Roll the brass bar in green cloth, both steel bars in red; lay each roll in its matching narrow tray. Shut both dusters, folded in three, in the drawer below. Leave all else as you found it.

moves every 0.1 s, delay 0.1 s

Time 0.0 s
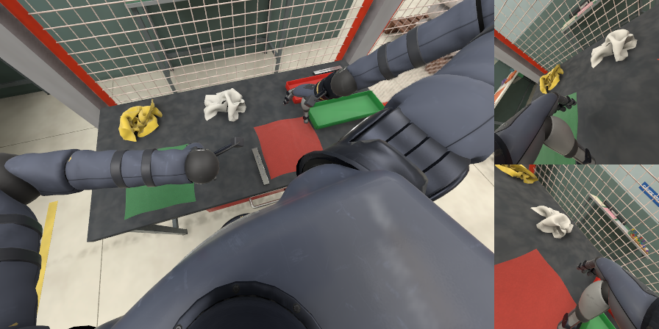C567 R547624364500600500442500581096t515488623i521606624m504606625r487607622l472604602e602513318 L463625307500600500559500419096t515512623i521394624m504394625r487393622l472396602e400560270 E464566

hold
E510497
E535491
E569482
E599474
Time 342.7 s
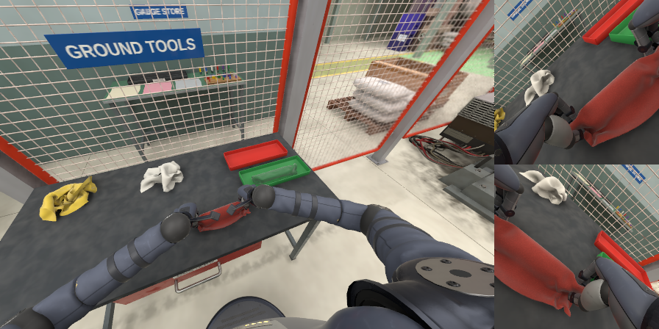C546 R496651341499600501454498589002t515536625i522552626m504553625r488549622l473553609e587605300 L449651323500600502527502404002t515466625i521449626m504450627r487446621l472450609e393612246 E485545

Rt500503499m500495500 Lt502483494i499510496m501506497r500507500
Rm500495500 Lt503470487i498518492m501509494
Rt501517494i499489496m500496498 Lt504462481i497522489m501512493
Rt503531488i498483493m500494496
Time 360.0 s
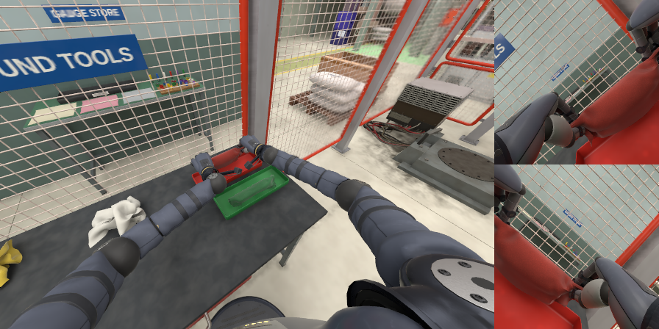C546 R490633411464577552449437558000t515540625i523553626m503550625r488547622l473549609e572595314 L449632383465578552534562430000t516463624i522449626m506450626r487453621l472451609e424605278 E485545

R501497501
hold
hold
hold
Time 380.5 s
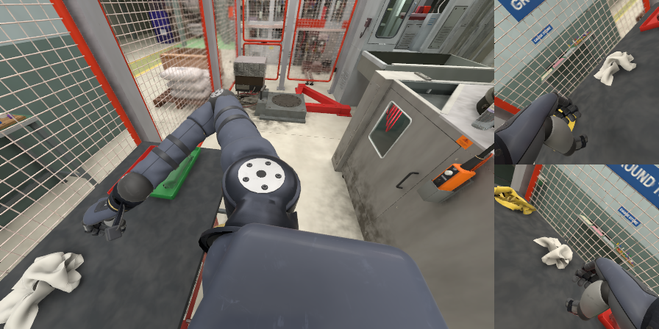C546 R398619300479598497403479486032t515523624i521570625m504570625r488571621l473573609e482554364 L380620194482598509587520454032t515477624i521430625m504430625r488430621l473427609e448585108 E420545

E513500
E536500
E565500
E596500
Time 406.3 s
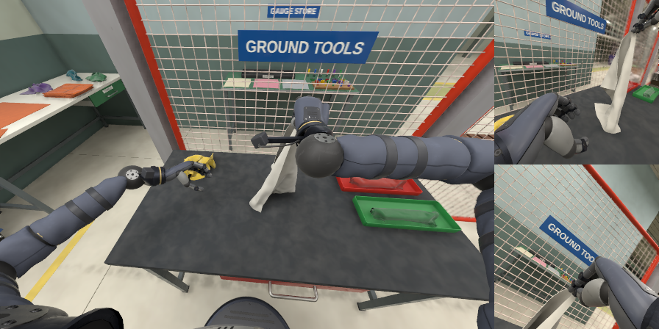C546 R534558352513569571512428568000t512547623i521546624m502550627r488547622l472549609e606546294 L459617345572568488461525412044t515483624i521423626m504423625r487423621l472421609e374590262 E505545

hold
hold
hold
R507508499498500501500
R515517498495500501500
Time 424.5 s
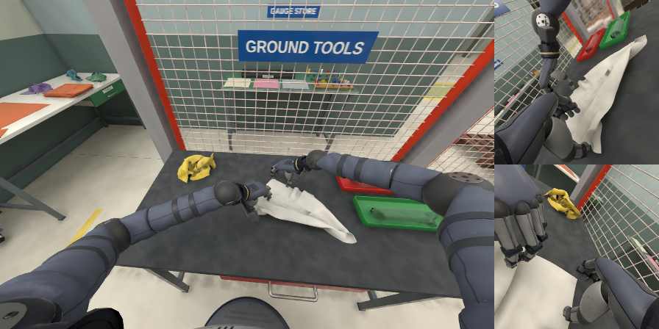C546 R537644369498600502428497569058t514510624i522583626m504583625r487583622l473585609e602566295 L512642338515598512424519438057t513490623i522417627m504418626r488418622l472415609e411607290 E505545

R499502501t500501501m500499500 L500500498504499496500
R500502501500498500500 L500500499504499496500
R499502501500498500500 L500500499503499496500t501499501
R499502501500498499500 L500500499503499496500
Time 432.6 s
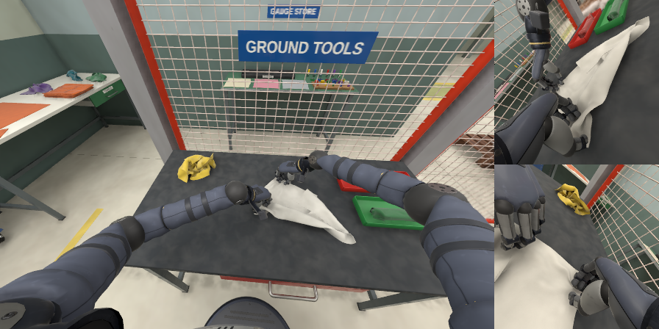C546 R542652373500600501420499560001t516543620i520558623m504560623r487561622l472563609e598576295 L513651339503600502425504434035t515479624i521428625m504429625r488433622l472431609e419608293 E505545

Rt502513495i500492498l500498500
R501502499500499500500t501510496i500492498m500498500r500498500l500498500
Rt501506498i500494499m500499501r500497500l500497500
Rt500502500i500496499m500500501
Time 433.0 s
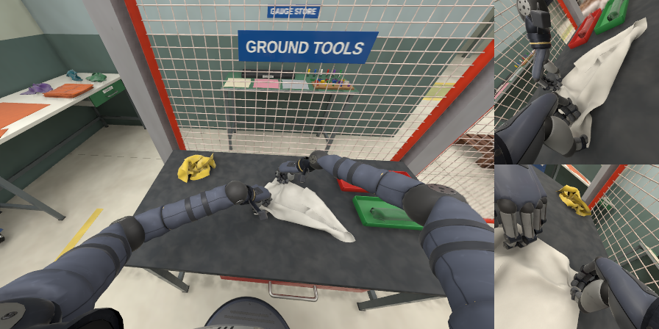C546 R542652373499600501419499558000t516544620i521558624m505558623r487559622l472561609e598576295 L513651339503600502425504434035t515479624i521428625m504429625r488434622l473432609e419608293 E505545

Rt500498501i500497500r500498500l500498500
Rr500498500l500498500 Lt500499500i500501500r500501500
Rt501508497i500493498m500497499 Lt501489498i500506499m500503499
R501503500t503520491i499487495m500494498 Lt502477494i499512497m500506498
Rt503524488i499485494m500493497 Lt503467488i499518495m500510497l500501500
Rt503524488 Lt502474490i499515496m500509498r500502500l500502500
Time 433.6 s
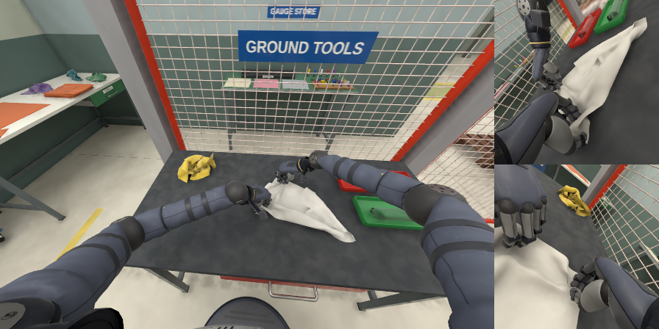C546 R542652373499600501419499558000t516543621i520557624m504557624r487555622l472557609e598576295 L513651339503600502425504434014t516464621i521437623m504433624r488435622l473432609e419608293 E505545

Ri500484494m500494498r500499500l500499500 L501500501i500511497m500508499r500504500l500504500
Rt504524487i500483493r500498500 Lt501489496i500512497m500506499r500505500l500505500
Rm500493497l500498500 Lt502488496i500514496m500507499r500505500l500505500
Rt503525487i498482493 L500501501t502487494i499514495m501507498r500504500l500504500
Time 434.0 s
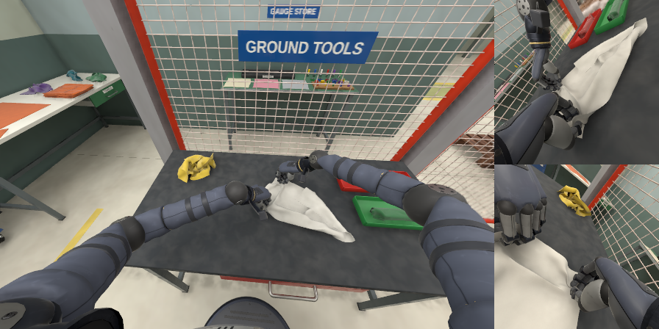C546 R542652373499600501419499558000t516544621i522558625m504556624r487554622l472556609e598576295 L514651339503600503425504434000t517453618i521440624m504440623r488439622l473437609e419609293 E505545

Rr500499500 L501501501t501486494i499516495m501508498r500504500l500504500
Rm501493497l500499500 Lt501485493i499517494m501509497r500504500l500504500
R501503500i499481492r500499500l500499500
L500502501t502483492i499518493m500510497r500503500l500503500
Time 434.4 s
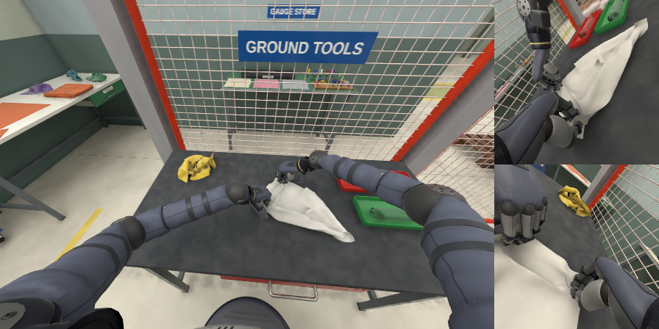C546 R542651373499600501419499558000t515544621i520558625m504555624r487553622l472554609e598576295 L514651339503600503425504434000t517453619i521440625m504441625r488444622l473442609e419608293 E505545

Rm500493497 L501502501
hold
Lt502482491i500520493m501510496r500502499l500502500
L500503502
hold
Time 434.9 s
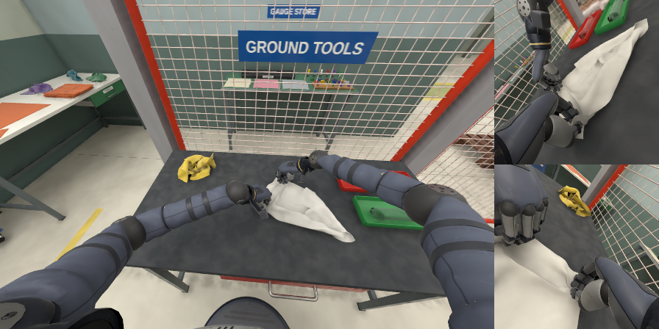C546 R542651373499600501419499558000t515544621i520558625m504555624r487552622l472554609e598576295 L514651339503600503425504434000t516453619i519440626m504443625r488447621l472445609e420608293 E505545

Rm501493497 Lt502480490i500521492m501510495r500501500l500501500
Lr500501500l500501500
hold
Lt503480490i501522491m501511495r500501500l500501500
R501502500
R501501500e500496502 L500502501
R501499500 L500500501t502479489r500501500l500501500
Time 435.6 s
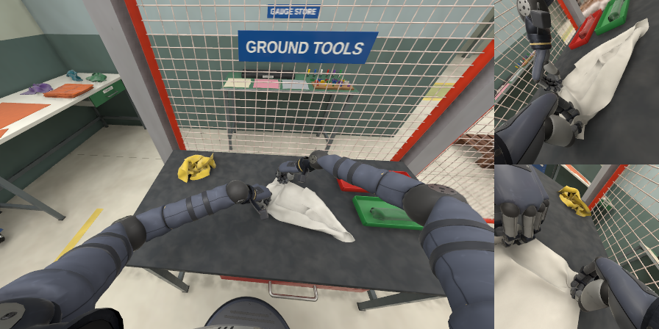C546 R542651373499600501419499558000t515544621i520558625m504555624r487552622l472554609e598576295 L514651340503600503425504434000t518453620i521440626m504443626r488448621l472447609e420608293 E505545

R500497499 L500498500t501479489
R499494499r500499500 L500495500
R499492499l500499500 L500493500m501510495
R499490499500501500500 L500492500500501500500r500501500
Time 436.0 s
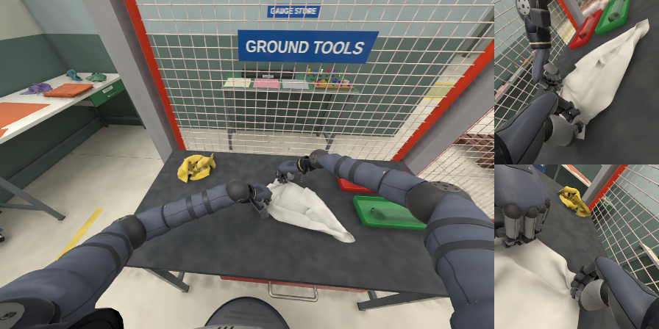C546 R541650372499600501419499558000t515544621i520558625m505555624r487552622l472554609e599573295 L514649339503600503425504434000t518453620i522440626m504444625r488449621l472448609e420608294 E505545

R499489498501502501500 L500490501500502500500e498492507
R500488498501503501500 L500487501500502500500
R500486498500503501500 L501485501500503500500
R499486499500502501500 L501486500
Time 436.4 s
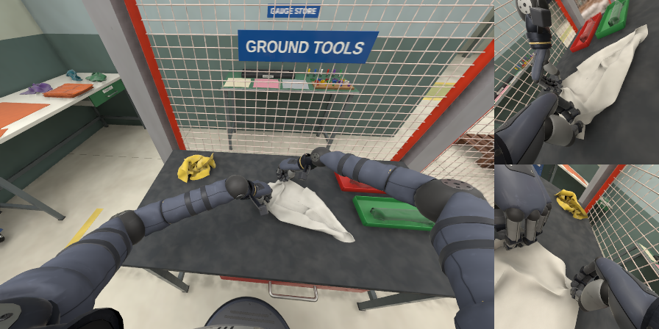C546 R541645371498600501421498561000t515544621i520558625m505555624r487551622l472553609e602570294 L514645340503600502423504436000t518453620i522440626m504444625r488450621l472448609e419604296 E505545

R499490499 L499489500499501500500
R499494499501501500500 L499494500499501500500
hold
hold
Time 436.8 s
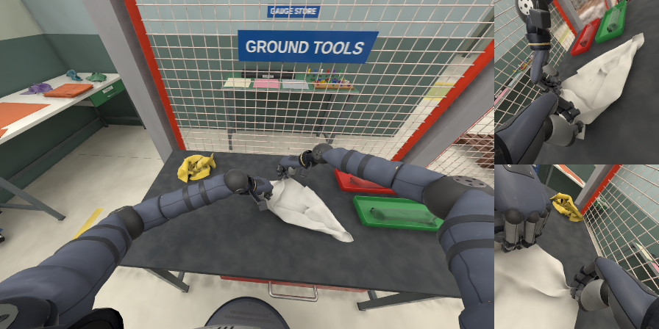C546 R541641371498600502422497563000t515544621i520558625m505555624r487551622l472553609e603568294 L514641340503600502422503438000t518453620i522440626m504444625r488450621l472448609e419603297 E505545

hold
R500500500
R501498499500500501500 L500498501501501500500
R502493498500502501500 L499493501502503500500
R505487497501505501500 L499487501502505501500
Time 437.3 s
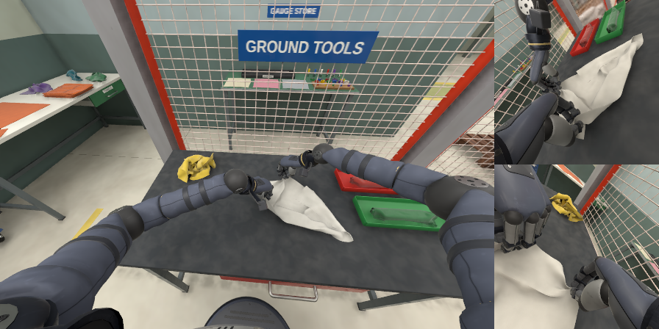C546 R541640371497600502422496563000t515544621i520558625m505555624r487551622l472553609e604568293 L514640340503600502421504439000t518453620i522440626m504444625r488450621l472448609e419603298 E505545

R507481496502506502500e513485493 L498482502502506501500
R508478494502507503500e515482491 L498478503503507501500
R508477494502507503500 L499477504503508501500
R509477494502507502500t504525487 L499476504503509501500
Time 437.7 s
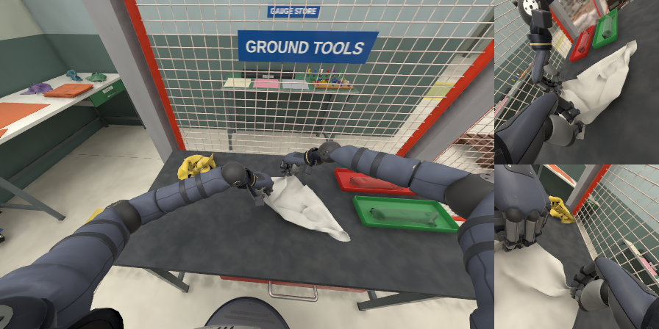C546 R544632369494600506429492570000t515544621i520558625m505555624r487551622l472553609e611560289 L514632341502600507415505448000t518453620i522440626m504445625r488450621l472448609e417597301 E505545

R509476493503508502500 L500476504504509501500
R509475492504508503500 L500475505504510501500i498523491
R510474491504508503500i500480492 L500474507504510501500
R510474491503508503500t504525486 L500474508505510500500m501510495
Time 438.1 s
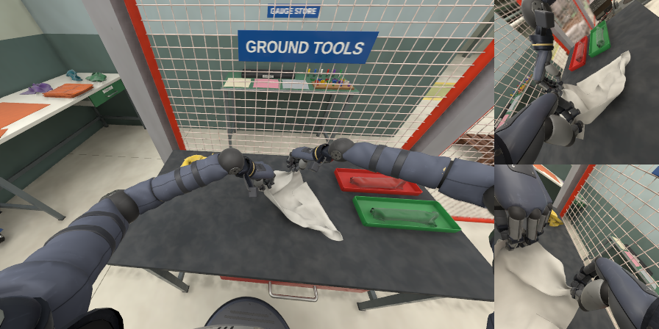C546 R548621366491599512439485578000t515545622i520558625m505555624r487551622l472553609e618554282 L513621344502599512408506461000t519453620i528442626m504444625r488450621l472448609e417591305 E505545

R510473491503508503500m500492497e514488484 L501473508505510500500t501480489i490517493m501511495r500501500l500501500
R509473492504508502500t504525487 L500473509505510500500
R508474493504508502500 L500474510505510500500
R508474493504508503500r500499500l500499500 L501475510505510500500t504480490i496521491
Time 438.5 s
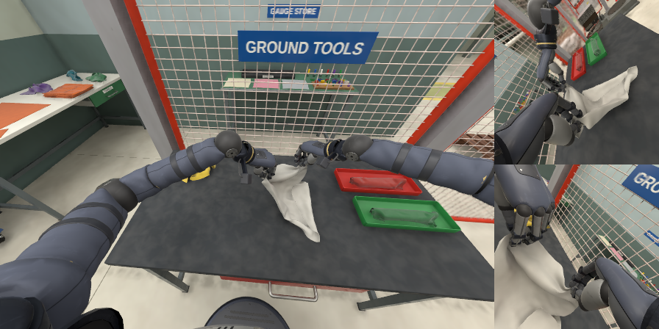C546 R552609362489598519450478584000t515546621i524555625m504555625r487551622l472553609e624551275 L514609348504598520403509477000t514451619i523442626m504444626r488451621l472448609e417584309 E505545

R508475494505507503500t504525486i496482492m501491496 L502474511506510500500l500501500
R507476495505506502500 L502475512507509500500
R507476496505506502500 L502476512507509500500t507479489m502513493r500501500
R506475496505506503500i498481492 L503476513507509500500i501524490
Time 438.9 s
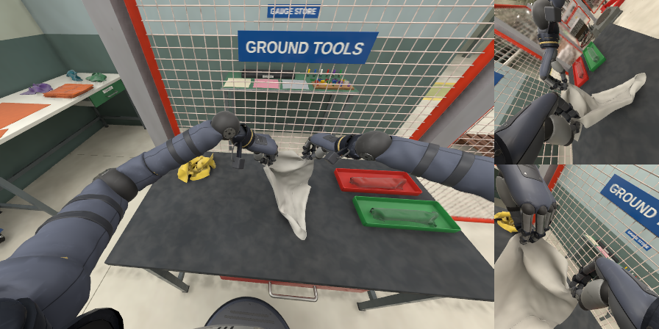C546 R556598360488595527460470587000t515546621i521556625m504555625r487551622l472552609e628550268 L515598354507596528401510492000t512451620i518441626m503443627r488450622l472449610e418578312 E505545

R505476496506506503500 L504476514508509499500
R505478497506506502500 L504477513507508499500
R504482497504505501500t504526486r500499500l500499500 L503482511506506500500i495522490
R503487499503503501500e502495495 L502487509504505500500l501501500
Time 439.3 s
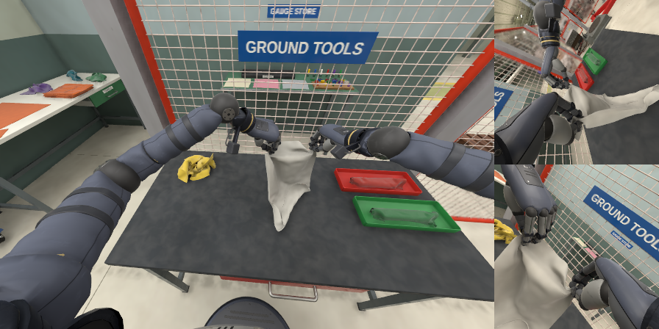C546 R558587359487592537469461587000t515546621i523555625m505555625r487550622l472552609e630550264 L517587360512592537401511506000t515451620i526444626m505444627r488451622l472449609e421573314 E505545

R501494500 L501494505
Rm500490496 Li494520491
L500500500
hold
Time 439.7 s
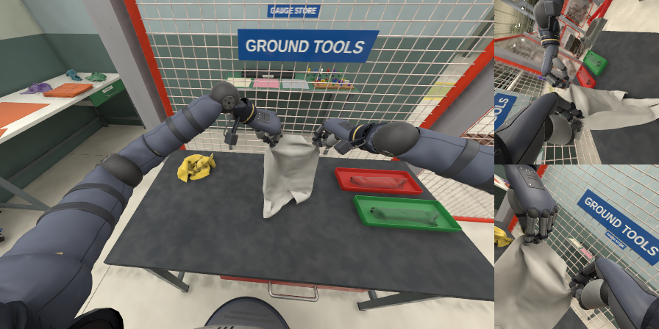C546 R559584359487591539471459587000t515546622i523555625m504555625r487550622l472551609e630548263 L517584362514591539401510510000t513450620i522443626m504444626r488452622l473450609e422572315 E505545

Ri497481491 Li499522490
Rm501490495
hold
hold
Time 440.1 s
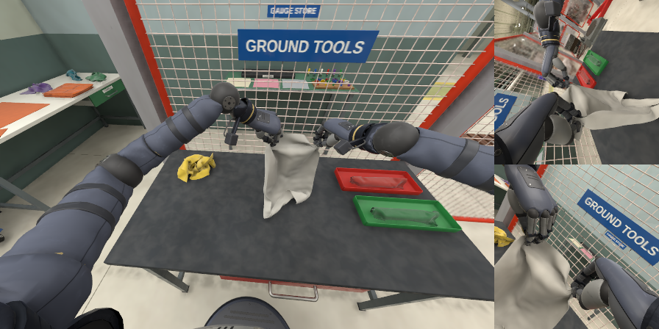C546 R559584359487591539471459587000t513546622i517556625m504554625r487550622l472551609e630548263 L517584362514591539401510510000t515451620i525444626m505444627r488452622l473450609e422572315 E505545

Li493519491
hold
Li493518492
hold
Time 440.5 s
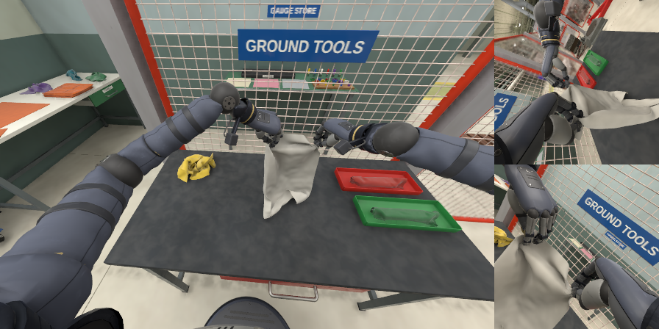C546 R559584359487591539471459587000t513546622i517556625m504554625r487550622l472551609e630548263 L517584362514591539401511510000t515450620i528446625m505444627r488452622l473450609e422572315 E505545

hold
Lr500501500
hold
hold
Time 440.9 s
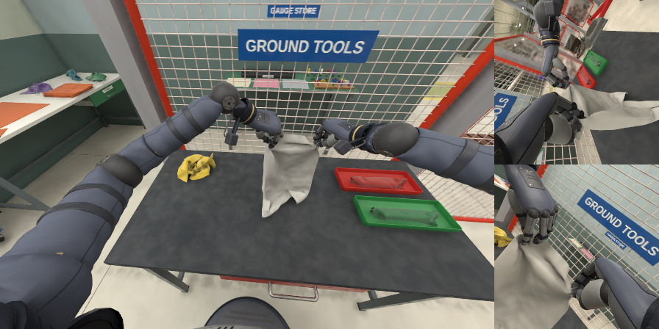C546 R559584359487591539471459587000t513546622i518556625m504554625r487550622l472551609e630548263 L517584362514591539401511510000t516450620i529448625m505444627r488452622l473450609e422572315 E505545

hold
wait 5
R500498499e500499500 L500498500e498495500
R500494499e500494500 L500493500e498491500
R500487500e500488500 L499487500e499487500
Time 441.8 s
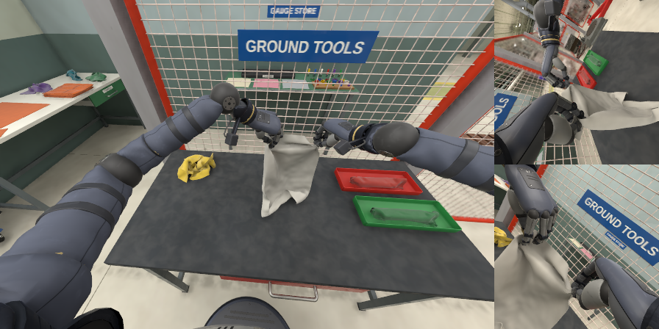C546 R559584359487591539471459587000t513546622i518556625m504554625r487550622l472551609e630548263 L517584362514591539401511510000t516450620i529448625m505444627r488452622l473450609e422572315 E505545

R500481500e500484500 L499481499e500483500
R500477499e500480500 L499476499e500479500
R500476499e500478500 L500475499e501477500
R500476500e500477500 L500477500e500477500
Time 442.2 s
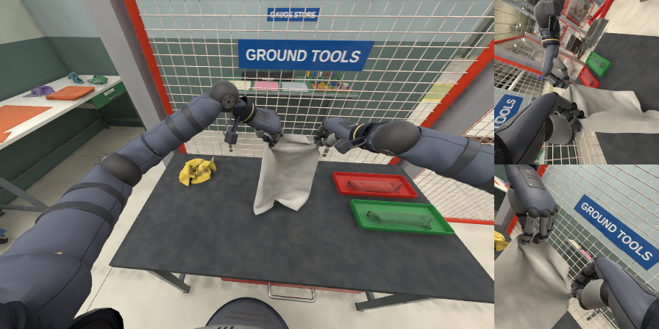C546 R559583359487591539471459587000t513546622i518556625m504554625r487550622l472551609e630548263 L517583362514591539401511510000t516450620i529448625m505444627r488452622l473450609e422571315 E505545

R500479500e500478500 L500479500e500479500
R500480500e500480500 L500481500e500480500
R500481500e500481500 L500481500e499481500
R500483500e500482500 L499482500e499482500
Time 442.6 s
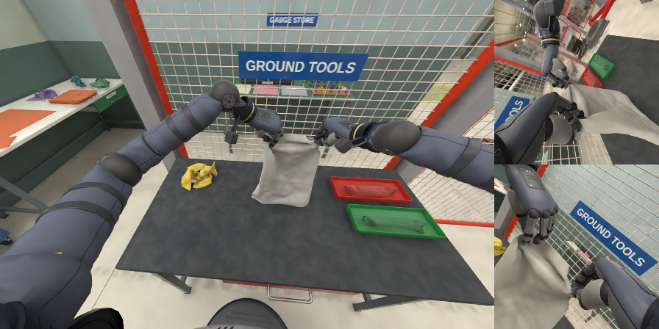C546 R559583359487591539471459587000t513546622i518556625m504554625r487550622l472551609e630549263 L517583362514591539401511510000t516450620i529448625m505444627r488452622l473450609e422572315 E505545

R500483500e500483500 L499483500e500483500
R500482500e500482500 L500482500e500483500
R500483500e500483500 L500483499e500484500
R500484500e500484500 L500484499e500484499
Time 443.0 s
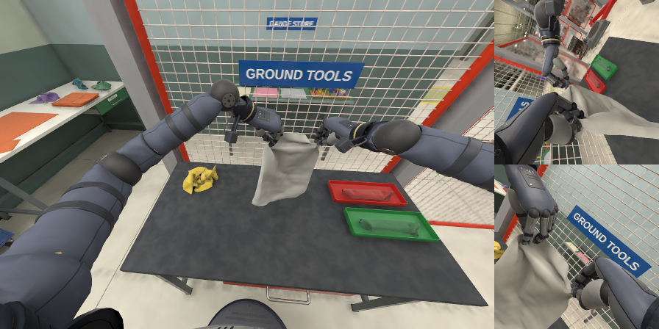C546 R559582359487591539471459587000t513546622i518556625m504554625r487550622l472551609e630548263 L517582362514591539401511510000t516450620i529448625m505444627r488452622l473450609e422571315 E505545

R500485499e500483500 L500485500e499483499
R500488499e500485500 L500489500e499485499
Re500493500
L499499500
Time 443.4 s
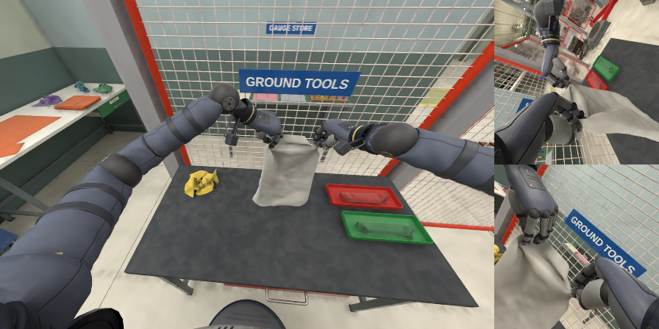C546 R559585359487591539471459587000t513546622i518556625m504554625r487550622l472551609e630548263 L517585362514591539401511510000t516450620i529448625m505444627r488452622l473450609e422572315 E505545

hold
hold
hold
hold
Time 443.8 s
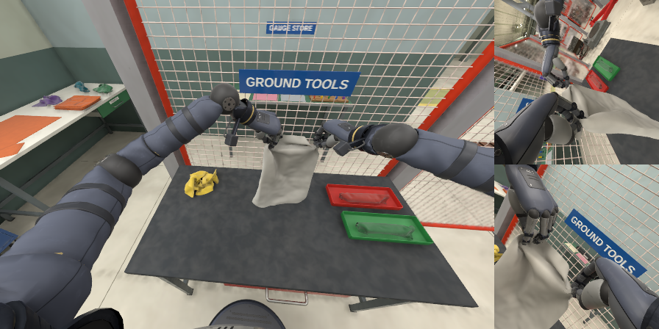C546 R559585359487591539471459587000t513546622i518556625m504554625r487550622l472551609e630548263 L517585362514591539401511510000t516450620i529448625m505444627r488452622l473450609e422572315 E505545

hold
hold
hold
hold
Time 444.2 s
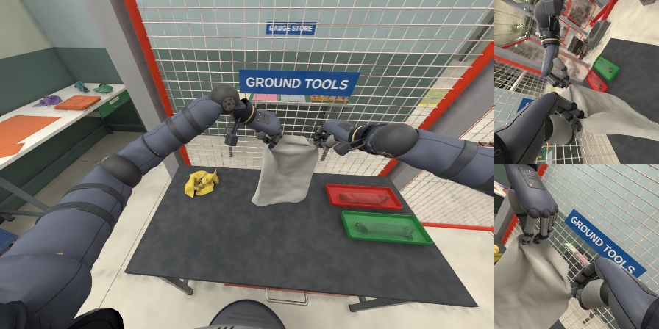C546 R559584359487591539471459587000t513546622i518556625m504554625r487550622l472551609e630548263 L517584362514591539401511510000t516450620i529448625m505444627r488452622l473450609e422572315 E505545

hold
hold
hold
hold
